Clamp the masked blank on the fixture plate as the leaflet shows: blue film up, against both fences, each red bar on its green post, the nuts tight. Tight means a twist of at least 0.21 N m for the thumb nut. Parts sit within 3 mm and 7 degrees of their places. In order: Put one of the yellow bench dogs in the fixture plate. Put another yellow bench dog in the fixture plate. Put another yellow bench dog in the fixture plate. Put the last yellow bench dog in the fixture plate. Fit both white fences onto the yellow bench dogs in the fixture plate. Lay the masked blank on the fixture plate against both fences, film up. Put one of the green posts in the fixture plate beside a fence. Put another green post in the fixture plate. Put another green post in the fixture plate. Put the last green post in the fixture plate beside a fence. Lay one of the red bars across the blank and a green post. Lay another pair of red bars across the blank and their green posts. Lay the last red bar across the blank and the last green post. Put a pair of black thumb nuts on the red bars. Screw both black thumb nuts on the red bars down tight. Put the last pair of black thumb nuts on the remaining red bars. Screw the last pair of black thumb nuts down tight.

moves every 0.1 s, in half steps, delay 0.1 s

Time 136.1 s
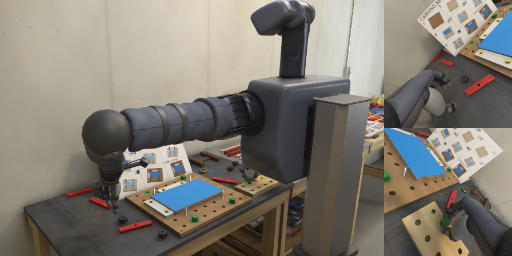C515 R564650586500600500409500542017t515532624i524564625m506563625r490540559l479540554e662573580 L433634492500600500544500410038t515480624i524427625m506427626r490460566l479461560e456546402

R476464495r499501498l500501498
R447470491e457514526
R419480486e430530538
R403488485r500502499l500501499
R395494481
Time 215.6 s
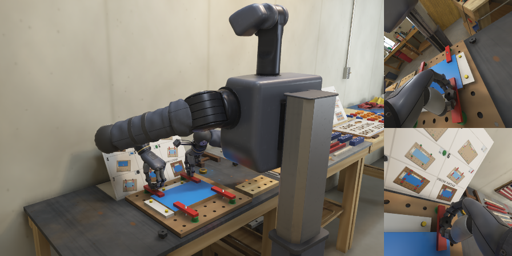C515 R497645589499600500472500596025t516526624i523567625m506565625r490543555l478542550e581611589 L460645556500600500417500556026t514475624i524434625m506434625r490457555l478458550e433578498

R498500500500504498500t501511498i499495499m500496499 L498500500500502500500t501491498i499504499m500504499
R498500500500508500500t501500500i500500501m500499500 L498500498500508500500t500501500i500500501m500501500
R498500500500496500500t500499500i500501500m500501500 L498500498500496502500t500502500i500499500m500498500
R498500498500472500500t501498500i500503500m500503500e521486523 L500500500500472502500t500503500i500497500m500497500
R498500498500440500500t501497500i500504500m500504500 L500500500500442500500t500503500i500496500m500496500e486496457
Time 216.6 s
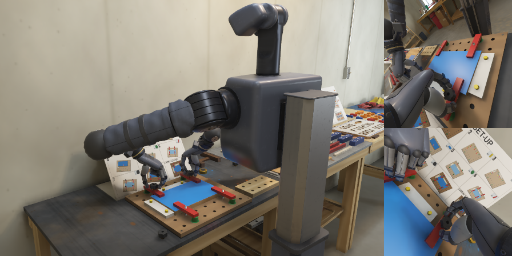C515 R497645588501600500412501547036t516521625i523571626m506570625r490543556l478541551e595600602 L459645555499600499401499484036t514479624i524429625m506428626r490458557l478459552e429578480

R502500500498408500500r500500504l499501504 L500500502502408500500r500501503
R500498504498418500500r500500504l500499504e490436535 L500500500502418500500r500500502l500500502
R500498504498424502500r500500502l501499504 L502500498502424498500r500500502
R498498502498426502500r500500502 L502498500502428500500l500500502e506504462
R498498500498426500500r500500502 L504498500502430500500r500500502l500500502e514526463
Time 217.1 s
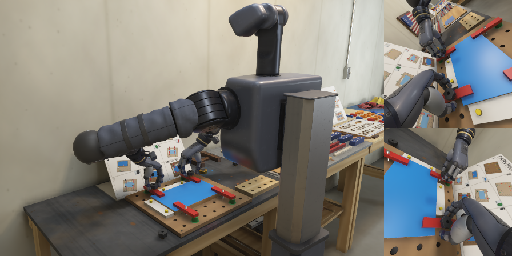C515 R497645589501600501404501473036t515521625i523572626m506572625r490541563l478539557e596584612 L459645555499600499439498421036t515479624i524428625m506428626r490460563l478460557e428573463

R500498500500424500500 L504498502502428500500r500500502e524552467
R500498500500418500500r500499501 L502500502502422500500e535574472
R500500500500406500500 L500500500500410500500l501501501e545590486
R498500500500396500500t500506500i500494500m501495500 L496500500500398502500
R498500500500392500500 L496500500500394502500
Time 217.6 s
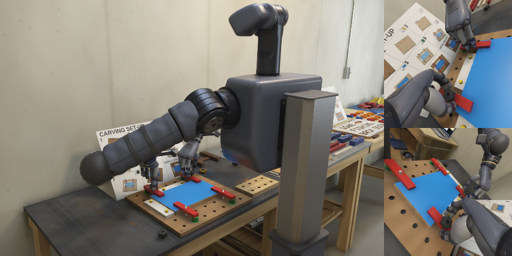C515 R497645589500600501455501410036t515521625i523572626m506572625r490540566l479539559e582582611 L460645555501600499514499401036t515479624i524428625m506428626r490460566l478461559e435589456

R500500500500402498500t500506500i500494500m500495500 L498498502500394502500t500495500i500505500m500506499
R500500500500420498500t500503499i500498499m500498499 L500500502498394502500
R502500500502446498500t500511497i500494498m500496498r500500499l500500499 L504500500498404502500i500505500m500506500
R502500502502474500500t500518494i499491497m500494497r500500497l500500497 L504500500498424502500t501499500i500501500m500499500e548548568
R502500502502504500500t501521493i499490497m499492497l501500497 L504500502498460500500t502494499i500502499m500501499r500500499l500500499
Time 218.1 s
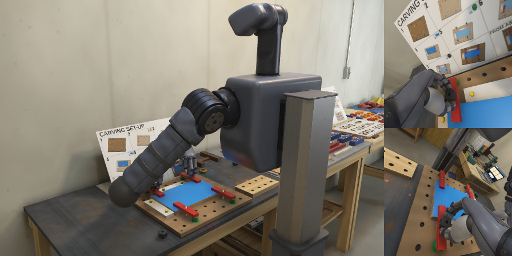C515 R497645588500600499533500406027t516525625i524567625m506567625r490540566l479539559e561580603 L459645555500600501590500456029t513477624i524433625m506433625r490460566l479461560e450611470

R502500500502534498500t501520494i498490497r500500497 L502500502498512500500t502486497i499506499m500505498r500500497l500500498
R500500500500560500500i498489497r500500497l501501498e553504525 L500500500498558500500t502486497i499506499m500507498l501500497
R500500500500582500500l501501498 L500500498498590500500t501486497i499505499r500500497
R500500500500596500500r500500497l500500498 L500500500500606500500t500484496i499506498m500506498r500500497l501499497
R500500500500600500500l500500498 L502500500500610500500t500482495i499507497m500507497r500500497
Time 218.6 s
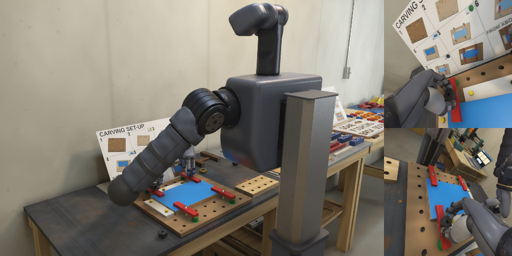C515 R497645589500600500495500400025t514527624i524566625m506566625r490540561l479540555e570581607 L459645556500600500578500438026t516475624i524434625m506434625r490460563l479461557e446606466

R500500500500596502500r500501497l500500498 L502500498500606498500i499508497r500500497l500500498e448410453
R500500500500592502500 L502500500500602498500t500482495i499508498m500508497r500500497l500500498e451410476
R500500500500586502500r500501498l500501498 L502500500502596498500t500483495l500500498e454410500
R500500500500576500500e546504502 L500500500502584498500e463422516
R500498500498570500500e537530488 L498500500500574498500r499499498l500499498
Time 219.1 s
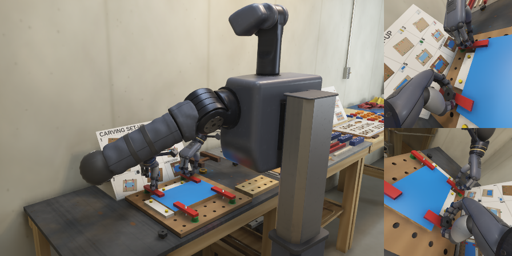C515 R497645589500600501420501441025t515527624i524566625m505566625r490541558l479540552e592583612 L460645555499600499493499400025t514474624i524434625m506433625r491460559l479460553e432583457

R500500500498568500500r499501499l500501499 L498500500500572498500e485472529
R500500500500568500500 L498500500500574498500
R500500500502570500500 L498500500500578500500r500499499l500499499
R500500500500576500500 L500500500500584500500
R500500500500588500500 L500500500500594500500
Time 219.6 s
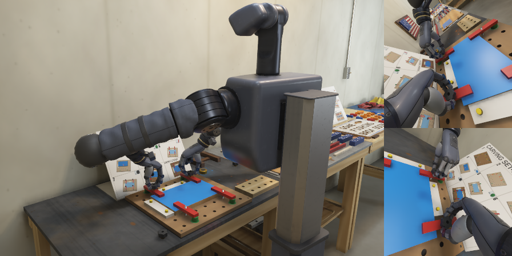C515 R497645588500600500400500501025t514527624i524566625m505567625r490542556l478542551e599591608 L460645555499600500430499429025t514473624i524434625m507433625r490459557l479459551e429577465

R500500502500596500500 L500500500500604500500r500498499
R498500502502600498500 L500500500498610500500e509508598
R498500502502600498500 L500500500498610500500
R500500502500600498500 L500500502498608500500
R500500502500586498500e431530451 L500500500498592500500
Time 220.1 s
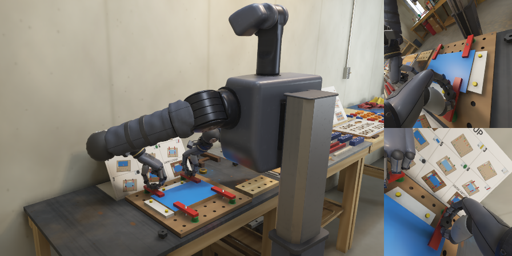C515 R497645588500600500430500572025t514526624i524566625m505566625r490542556l478542551e589607596 L459645555500600501400500506025t514474624i524434625m507433625r490457556l478459551e431580487

R500500500502546498500 L500498500498550502500
R500500500502514498500 L502498500498516502500
hold
Lt499488497i499506499m500506498
R502498502500502498500t502512497i499494499m500496499r500501500 L500500500498502500500t499494498i499503499m500503499
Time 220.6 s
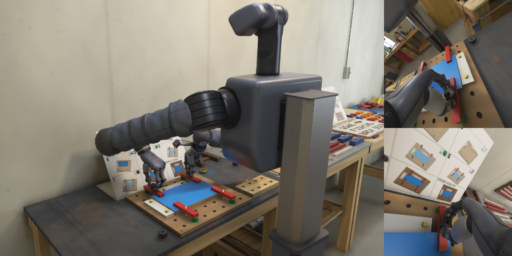C515 R497645588499600500472500596025t514526624i523566625m505566625r490542556l478542551e580611589 L459645555500600500417500555025t514474624i524434625m507433625r490457556l478459551e433580497

R502498502500508498500t500502500i500499500m500499500r500501500 L500500500500508500500t500499500i500501500m500501500
R500500502500502500500t500499500i500501500m500501500r500499500 L502500500500502502500t500501500i500499500m500499500
R500500500500478500500t499498500i500502500m500503500r500499500 L502500500500476502500t500502500i500498500m500498500
R502500500500450500500t500498500i500504500m500504500 L500500500500446500500t500503500i500496500m500496500
R502500500500424500500t500498500 L500500500500418500500e483498435
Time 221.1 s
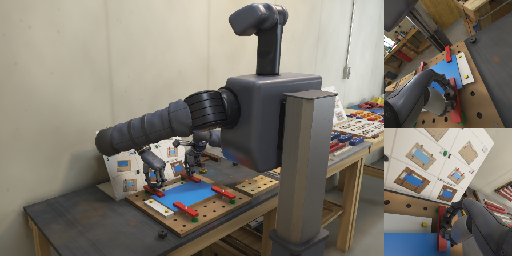C515 R497645589500600500468500595029t514524624i524568625m505568625r490542556l478542551e581610590 L460645556500600500414500551029t514476624i524432625m507432625r490457556l478459551e433580496

R502500498500408500500 L500500500500400500500
R502500498500402500500e565448555 L500498500502394500500i500499500m500499500r500501502l501502503
R502500498498402500500i500501500m500501500r500500503l501498502 L500498498502392500500i500499500r500502506l500502505
R500498500498402500500r500499503l500498505 L500498498502394500500r500502504l500501504
R500500500498408500500t501500500i500501500m501501500r500499507l500499504 L500500498502400500500r500501506l500500502e494476426
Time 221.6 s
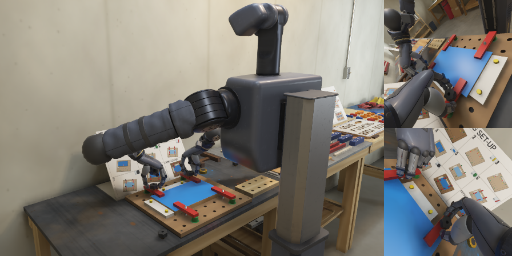C515 R497645589501600501409500541034t514522624i524571625m505571625r490541557l478541551e596599603 L459645556499600499407499465035t514478624i524429625m507428625r490458558l479460554e429579475

R500500500498418502500l500499506 L500500500502412500500r500501505l500500502
R500500500498428502500r500500504e491446528 L500500500502422498500t501500500
R500498502498432500500r500500502 L502500500502426498500e512516461
R500498502498430500500r500500502l501500502 L504498500500424500500r500500501l501500502e524546463
R500500498498428500500 L502500500500422500500e533566470
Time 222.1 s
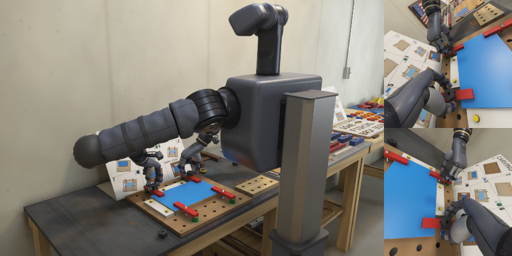C515 R497645589500600501405501468035t515522624i524572625m506572625r490540564l478539558e596585612 L459645556500600499462500408035t515478624i524428625m507428625r490460565l478461557e429577460

R500500500500424500500 L500500502500416502500e545586480
R500500500500412500500 L500500500500404502500l500500501e554598497
R500498500500404500500 L498500500500394502500
R500500500500400500500 L498500500500390502500
R498500500500400500500 L498500500500400502500t500492500i500509500m500508500
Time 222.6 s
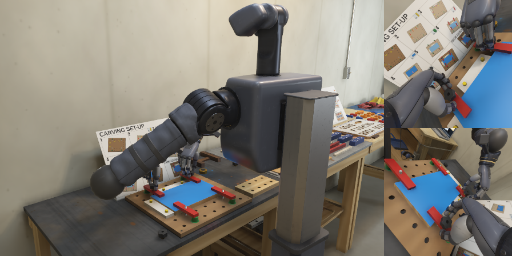C515 R497645589500600501447501415035t515522624i524572625m506572625r490540566l479539560e582583611 L460645555501600500534500406035t515478624i524428625m507428625r490460566l479461559e441599457

R498500500500400498500 L500500500498422502500t500497500i499502500m500501500
R500500500500412498500t500505500i500495500m500492500e412480466 L502502498496452500500t501488497i499505498m500505498r500500498l500500499
R500500500502430498500m500490500 L502502500498482500500t503478493i498508497m499508496r500500497l500500497
R500500500502456498500t500505500i500495500m500495500 L500500500498500502500t503471490i498513496m499512495l501500497
R502502500502484498500t500501500i500499500m500499500 Lr500500497
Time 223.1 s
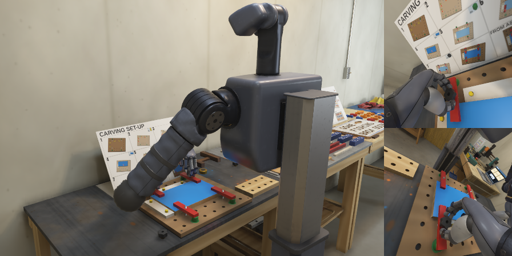C515 R497645589499600499537500407028t515525625i524569626m506567626r490540566l479539560e560580603 L460645555501600501587500450026t515474624i523433625m506433624r490460564l478461558e452612468

R502502502502500500500t500513497i499495499m500495498r500500499l500500499 Lt503472490i498515496m500512496r500500497l501499498
Rt501524493i499490497m499489496r500500497l500500497 Lm500512496l500500498
Rt503532488i498485495m499485493l501500497 Lr500500497l500500498
Rr500500497 Ll500500498
R500500500500510500500t502528490m500486494r500500497l501501497 L500500500500510500500r500499497l500499498
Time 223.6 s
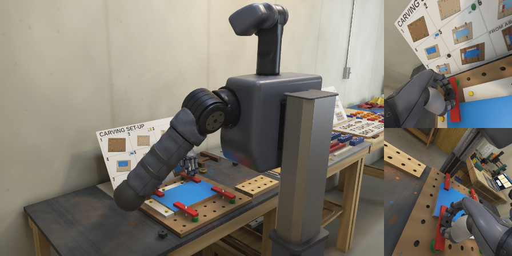C515 R497645589500600500543500409024t515527624i524566625m506566625r490540563l479539557e558579602 L460645556500600500586500449024t515473624i523434625m506434624r490460560l479460554e452612468

R500500500500526500500t502522493i499489497m500489496 L500500500500526500500
R500500500500552500500r500500497l500500498 L498500500500550500500
R500500500500584500500t502521493i498490497r500501497l500500498e578516532 L500500500498580500500r499499499l500499499
R500500500500604500500t502522493l500500498 L500500500498600500500
R500502500500610502500t503524492i498489497m500487495r500501498l500501498e606512533 L500502500500606498500
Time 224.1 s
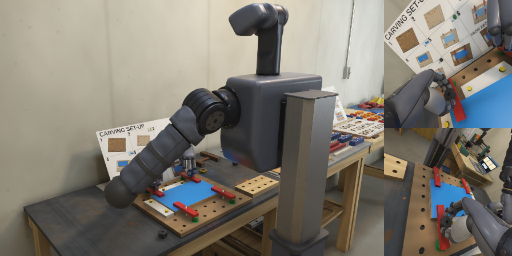C515 R497645589500600501505501400024t515527624i524566625m506566625r490541559l479539554e568582606 L460645555500600500562500421024t515473624i523434625m506434624r490459557l479459552e445605461

R500500500498604502500t503527491i498487497m500486495r500501498 L500502500500602498500r500499499e447410479
R500500500498594502500t503528490i498487496m500486494l500501499 L500500500500592498500
R500502502500586502500r499501499l500501499 L500502500500584498500
R502502500500582502500t504527491r499501499e554506503 L500502500502580498500
R502500500500582500500e547536488 L500500500502578498500t501471490r500499499l500500499
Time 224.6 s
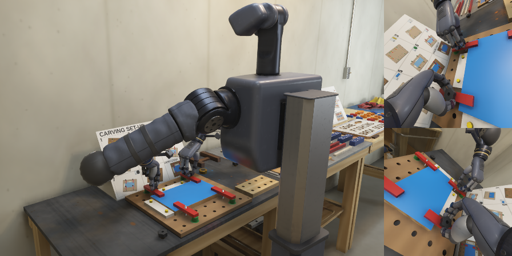C515 R497645589500600501423501436024t514527624i524566625m506565625r490542557l478541551e591583612 L460645555499600499477499403024t515473624i523434625m506434624r490458556l478459551e434585457

R500500498498582500500e540574464 L500500500500580498500
R500500498500588500500e529596444 L500500500500586500500
R500500500500592500500 L500500500500588500500
R500500502500580502500t507525492i498489497m500486495 L502500500500576498500
R500500502502562500500 L502500500500558498500
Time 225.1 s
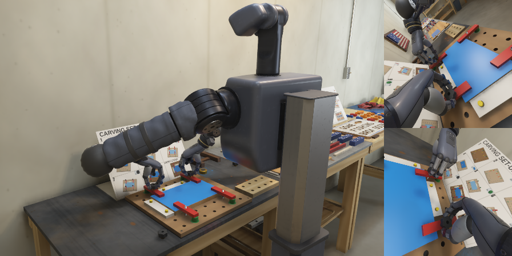C515 R497645588500600499401500511024t512527624i524565625m506566625r490543556l478541551e600600603 L459645556500600500415500447024t517473624i523433625m506434624r490457555l478458550e432585468

R500498502502536500500 L502500500500534500500t497472489i499515495
hold
Rt509524492
Rt510524493i497490497m499486495
R500500502500502498500t510523493 Lt495472489
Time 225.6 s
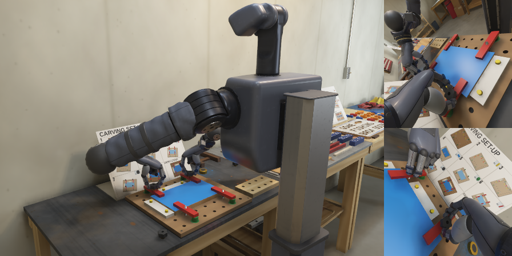C515 R497645588499600500408499539024t511527624i525565625m507566626r490543556l478541551e598605598 L459645556500600500404501471024t518473624i523433625m506435624r490457555l478459550e432586475

R500500502500506498500t510523493m499487495 L502500498500508500500
R500500502500514500500 L502500498500514500500t494472489
R500500502500524500500 L502500498498524502500
R500500502500534500500 L502500498498534502500
R500500502500538500500t511523493 L502500500500540500500t493473489
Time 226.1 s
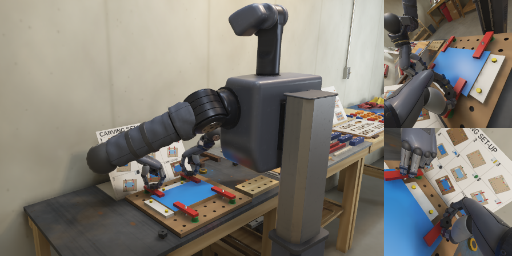C515 R497645588499600500411499545024t512526624i524565625m507566626r490543556l478541551e597607597 L459645556500600500403500478024t518472624i523433625m505434624r490457555l478459550e432587477

R502500502500540498500 L502500498500542500500
R502500502500540498500 L502500498500540500500
R502500502500540500500 L502500498498540500500
R502500500500534500500t513524493 L502500498498534500500
R500500498500524500500 L502500498500524500500t491473489
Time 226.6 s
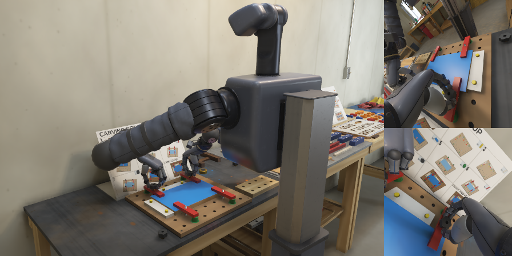C515 R497645589500600500434500575025t512526624i524565625m507566625r490543556l478541551e591613590 L459645556500600500401500516024t518472624i523433625m505435624r490457555l478459550e434587486

Rt514523493m499490496 L500500498500514502500
R498500496500504498500 Lt489472489
hold
Lt488472489
Rt511519495i498492498m499493497
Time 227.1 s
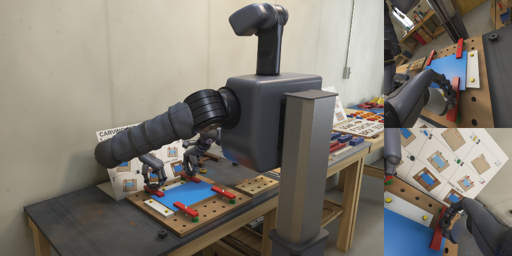C515 R497645589500600500442500582024t512526624i524566625m506564625r490543556l478541551e589614588 L459645556500600500403500526024t519473624i523433625m505435624r490457555l478459550e434587489

R498500496500506500500t505507499i499497499m500497499 Lt487472489
R498500496500512500500t500499500i500501500m500501500
Rt501498500i500502500m500502500
Rt501497500i500503500m500504500
R498500496500500500500t502496500i500504500m500504500
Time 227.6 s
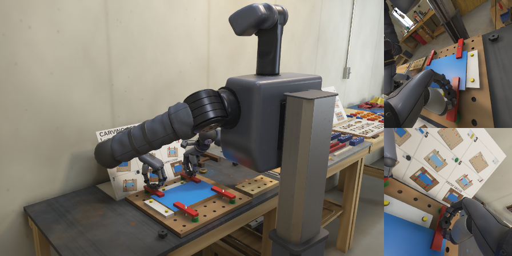C515 R497645589500600500447500585028t510524624i524568625m506566625r490543556l478541551e588615587 L459645556500600500403500526024t518473624i523433625m505435624r490457555l478459550e434587489

R498500496500498500500t503496500i500504500m500506500r500498503l501498502
R500500498500486500500t503498500r500498506l501498505
R500500500500470500500t502500500r500498506l501498505
R502500500500450500500r500500503
R502500500500436500500t501505500i500496500m500497500r500500505l500500504e542466542
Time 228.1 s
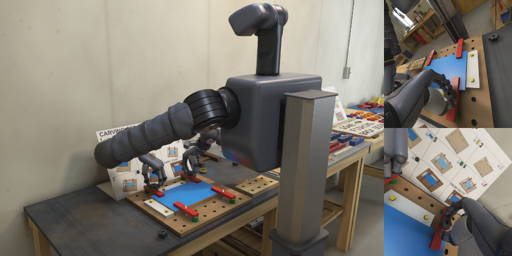C515 R497645589500600500434500575037t514520624i524572625m506572625r490540562l479539556e590614589 L459645556500600500403500526024t518473624i523433625m505435624r490457555l478459550e434587489

R500498500500440500500t501511500i500495500m500490500
R500498500500454502500t501505500i500494500m500496500
R500498498500476502500t501499500i500494500m500495500
R500498500498496500500t500505499i499498499m500498499
R500500500498504500500t500518495i498493497m500492497r500500498l500500498
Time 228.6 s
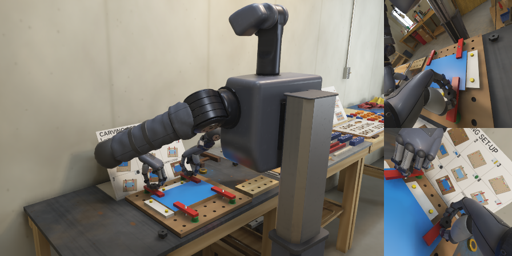C515 R497645589500600501410500544028t516524625i524567626m506567626r490540566l479539559e597607597 L459645556500600500403500526024t518473624i523433625m505435624r490457555l478459550e434587489

Rt502529491i498488496m500487495r500500497l501500497
Rt502533488i498485496m499485494
Rr500500497l501501497
R500498500500506500500t502531488r500500497
R500498500502514500500t502525492i498489497m501489496l500500498
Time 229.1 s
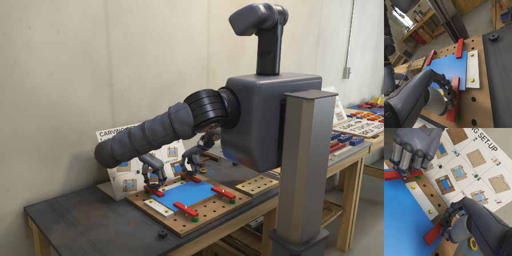C515 R497645589500600500411500546024t515527624i524566625m505565625r490540562l479540556e597607597 L459645556500600500403500526024t518473624i523433625m505435624r490457555l478459550e434587489

R500498500502524500500t501520494i499491497m501491496r500500497l500500498
R500500500500532500500t502522493i498490497m500489496l500501498
R500500500500538500500t504523493m499488495r500501497l500501498
R500498502500540500500t506525492i498489497m499487495l500501498
R500498502500532500500t508524493i498490497r500501498
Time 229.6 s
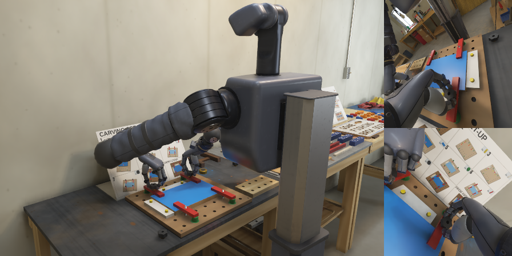C515 R497645588499600500427500568024t510527624i524565625m506567626r490541558l478541552e594611592 L459645556500600500403500526024t518473624i523433625m505435624r490457555l478459550e434587489

R502498504500524498500t510524493l500501499
Rt512523493i498492497r500501499 L502500498500504500500
R502498502502506500500
R502498502t514523493m499488495r500501499e498496506
hold
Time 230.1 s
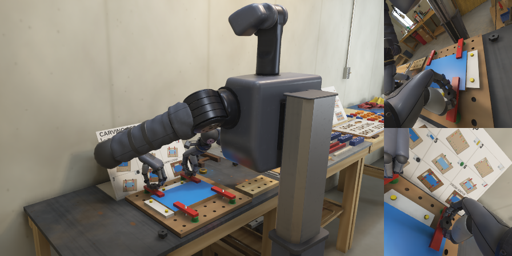C515 R497645589499600500437499578024t509527624i525565625m506566625r490542557l478542551e590614589 L459645556500600500403500526024t518473624i523433625m505435624r490457555l478459550e434587489

hold
Rt510520495i498492498m500492497r500501500 Lt493477492i499511497m501508497
Rt504507499i499497499m500497499 Lt495491498i500504499m501503499
Rt500499500i500501500m500501500r500499500 L500498498t500501500i500499500m500499500
Rt500498500i500502500m500502500r500499500 Lt499502500i500498500m500498500
Rt500497500i500503500m500503500 Lt499503500i500497500m500497500
Rt501497500i500504500m500504500 Lt499503500i500496500m500496500
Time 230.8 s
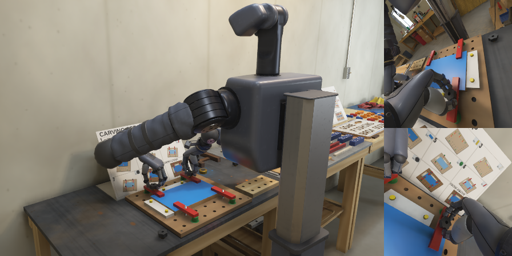C515 R497645589500600500437499578027t510524624i525567625m505566625r490542556l478542551e590613590 L460645556500600500404500527028t519475624i523431625m505433625r490457555l478459550e434587489

Rt503494500i500506500m500508500r500498502l500500502 L500500500t498506500i500496500m501494500r500501502l500501501
Rt504496500i499505500m501506500r500499506l500499503 Lt498504500r500502506l501502505
Rr500499506l500499503 Lt498502500r500501504l501501504
Rt502500500l501498505 Lt498500500i500499500m501499501r500501507l501501506
Rr500500502
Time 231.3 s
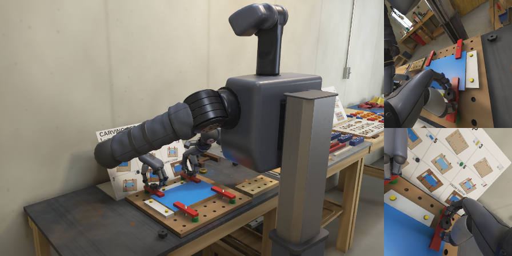C515 R497645589499600500437499578040t513519624i524574625m506574625r490540560l478541553e590613590 L459645556500600500404500527039t517480624i524427625m506427625r490459559l478460554e434587489

Rr500500502l501499504 Lr500501505l500501504
Rr500500502l500500502 L500498500r500500502l500500502
R500498500r500500502 Lr500500501
R500494500r500500502l500500501 L500496500
R500480500 L500486500
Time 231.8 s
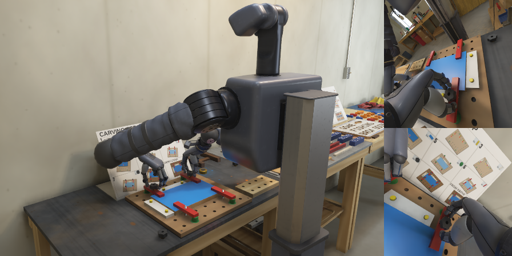C515 R497645589500600500437499578040t514519624i524574625m506574625r490540565l479539559e590613590 L459645556500600500404500527039t515480624i524426625m506426626r490460566l479461559e434587489

R502466502500498500500 L502472498
R517460515500492500500 L503462488500502500500
R538464536500484498500t501499500i500502500m500502500 L507460474t500502500i500498500m500498500
R557476557500478500500 L511472449500506500500e484480455
R572490572498472500500 L516486425500508500500i500499500e485480437
